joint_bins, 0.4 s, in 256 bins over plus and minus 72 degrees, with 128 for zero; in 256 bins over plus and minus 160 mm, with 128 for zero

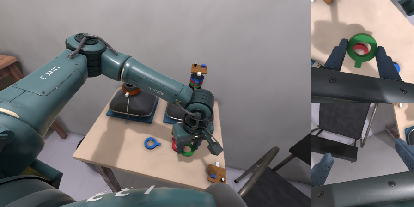R joints -14 139 35 88 137 -101 24, 397 -316 473, 0 0 -100, 0 100 0, 110. L joints 90 20 -107 107 -95 74 -56, 379 29 83, 0 0 -100, -59 81 0, 51. Torso joints 326. Base. Head 23 44. Camera 105 32 538, 66 28 -69, 39 -92 0

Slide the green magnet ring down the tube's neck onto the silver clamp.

128 128 128 128 128 128 128 255 141 145 135 131 142 138 166 95 128 128 128 128 128 128
